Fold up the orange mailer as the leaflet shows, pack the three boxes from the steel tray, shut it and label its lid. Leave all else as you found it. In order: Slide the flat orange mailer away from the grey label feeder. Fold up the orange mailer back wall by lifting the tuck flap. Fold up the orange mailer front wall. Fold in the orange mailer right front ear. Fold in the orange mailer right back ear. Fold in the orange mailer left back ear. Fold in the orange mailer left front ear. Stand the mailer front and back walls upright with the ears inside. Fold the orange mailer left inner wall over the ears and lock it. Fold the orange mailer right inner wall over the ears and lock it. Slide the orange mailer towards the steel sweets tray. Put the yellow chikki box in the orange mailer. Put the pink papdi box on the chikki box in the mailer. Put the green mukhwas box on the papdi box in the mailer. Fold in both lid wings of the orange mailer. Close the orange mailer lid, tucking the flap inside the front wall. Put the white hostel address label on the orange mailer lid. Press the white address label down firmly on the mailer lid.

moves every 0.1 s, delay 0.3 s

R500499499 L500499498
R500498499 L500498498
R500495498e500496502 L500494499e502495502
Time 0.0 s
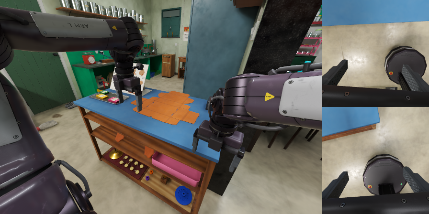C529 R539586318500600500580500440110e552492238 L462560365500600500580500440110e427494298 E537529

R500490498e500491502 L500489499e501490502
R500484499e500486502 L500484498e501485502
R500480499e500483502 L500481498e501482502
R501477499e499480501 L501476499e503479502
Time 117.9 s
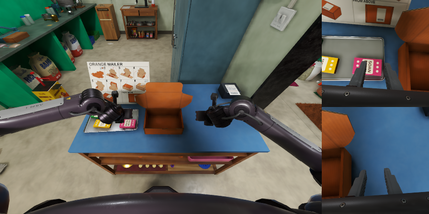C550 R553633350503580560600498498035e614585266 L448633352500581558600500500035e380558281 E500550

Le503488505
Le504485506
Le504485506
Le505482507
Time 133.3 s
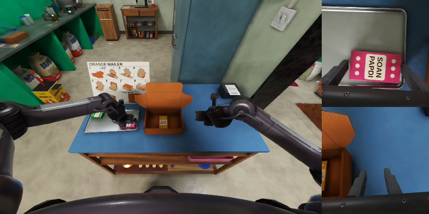C550 R553633350503580560600498498035e614585266 L442664356499595530600501500104e390563292 E500550

L500499499500500500497
hold
L500499499501500500497
hold
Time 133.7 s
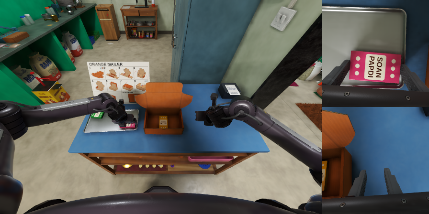C550 R553633350503580560600498498035e614585266 L442664356499595530600501500100e391563293 E500550

hold
L499477499e499488501
L501456499e494478499
L506452499
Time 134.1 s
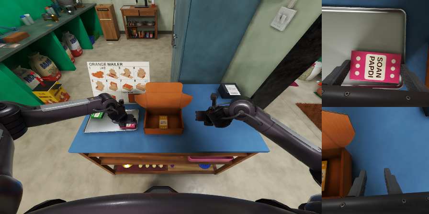C550 R553633350503580560600498498035e614585266 L442664356499595531600501500099e390563292 E500550

L513460498
L527472499
L539483499
L547490500e531498525
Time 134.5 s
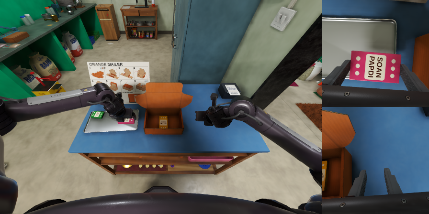C550 R553633350503580560600498498035e614585266 L444648356499595531600501500099e388557292 E500550

L550493499e536499525
L551496498500501500500e539502523
L551498499e542503521
L550500501e546502519
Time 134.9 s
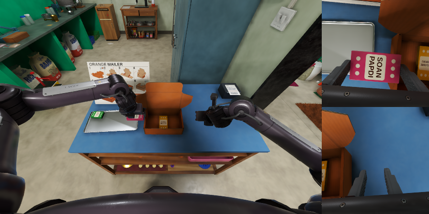C550 R553633350503580560600498498035e614585266 L461641356499595531600501500099e397555299 E500550

L550501502
L551502502
L547502502
L528502501
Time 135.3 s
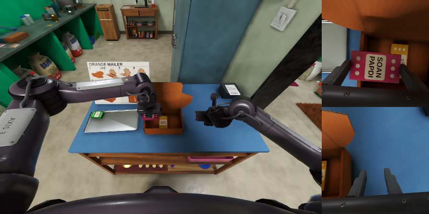C550 R553633350503580560600498498035e614585266 L484641357499595531600501500099e415555308 E500550

L508500499
L498499499500500499500
hold
L498502499
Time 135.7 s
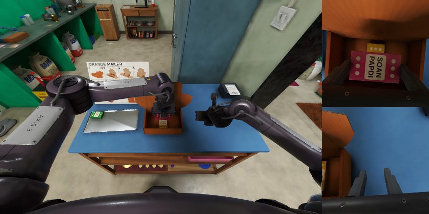C550 R552632350502580560600498498035e613585266 L499642358499595531600501500099e432557312 E500550

L500514498
L500528498
L499535499e507516498
L498533499e507514498
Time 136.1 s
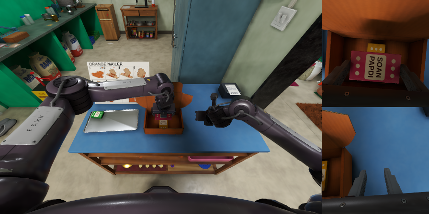C550 R553632350502580560600498498035e613585266 L500643358500595530600500500099e433557312 E500550

L498524499
L499515499500500500511
L499506499
hold
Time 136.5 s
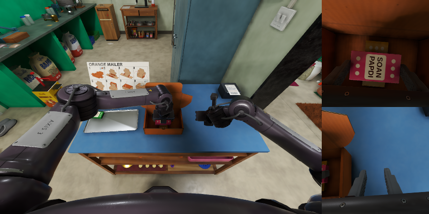C550 R553633350503580560600498498035e613585266 L499658357500595530600501500099e435564311 E500550

hold
hold
L499499499
hold
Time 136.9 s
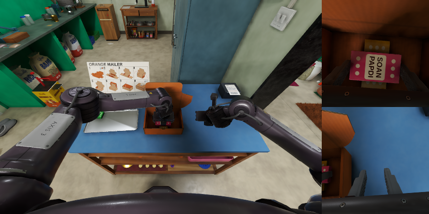C550 R553633350502580560600498498035e613585266 L499660358500595530600501500106e436566311 E500550

hold
L499478499
L497458499
L488457498e484478502
L477468498e478481500
L464481499e468487496
